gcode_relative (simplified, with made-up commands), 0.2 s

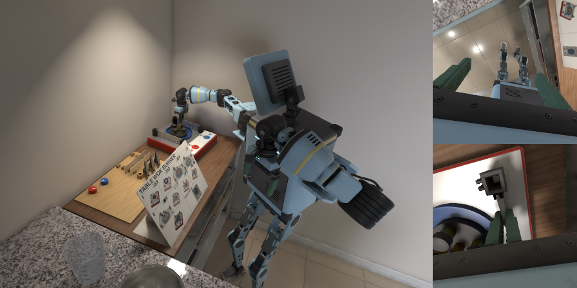R 106 -830 986, 0 0 -100, -87 -49 0, 6. L 326 166 1287, 0 0 -100, 0 -100 0, 110. Base. Camera 834 578 1825, -51 -67 -54, -83 55 10

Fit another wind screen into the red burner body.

T1 G91 G1 X0.0 Y0.0 Z0.0 A0.0 B0.0 C0.0 S18.2
